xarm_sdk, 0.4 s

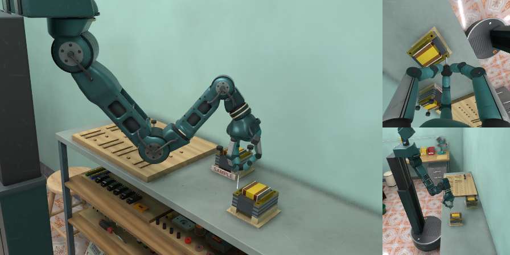R 442 -297 172, 0 0 -100, -54 84 0, 18, tips 0 -17 152, 15 9 152, -16 9 152. Base. Camera -315 -943 665, 61 71 -36, 77 -64 5
arm.set_servo_cartesian([441.9, -296.6, 171.6, -179.8, 0.0, -147.2])
arm.set_gripper_position(105)
arm.move_thumb(0.0, -16.5, 151.8)
arm.move_index(15.4, 8.9, 151.6)
arm.move_middle(-15.7, 9.1, 151.8)
base.move(0.0, 0.0, 0.0)

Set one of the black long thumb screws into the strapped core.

arm.set_servo_cartesian([442.9, -297.6, 165.5, -179.7, -0.4, -147.2])
arm.set_gripper_position(22)
arm.move_thumb(0.0, -2.8, 144.8)
arm.move_index(-2.4, -1.2, 140.8)
arm.move_middle(2.4, -1.2, 140.8)
